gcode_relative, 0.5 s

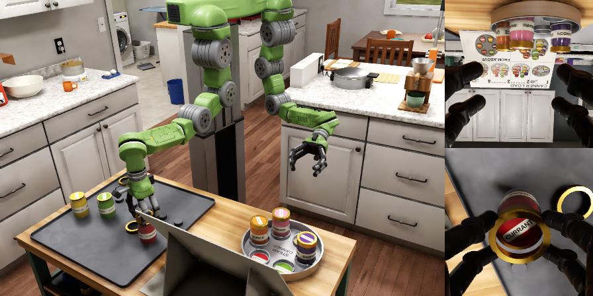R 156 -631 111, 0 0 -100, -100 7 0, 39, tips 19 -26 146, 18 28 146, -18 29 146, -18 -27 146. L 434 -117 157, 18 -92 -35, 98 19 0, 67, tips 18 42 146, 18 -41 146, -18 -42 147, -18 42 146. Base. Camera 1075 -1181 883, -62 63 -46, 73 68 -5

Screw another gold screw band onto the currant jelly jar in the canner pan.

T1 G91 G1 X0.2 Y-0.5 Z-4.1 A0.0 B0.0 C0.0 S23.6
T2 G91 G1 X0.0 Y0.0 Z0.0 A0.0 B0.0 C0.0 S67.3
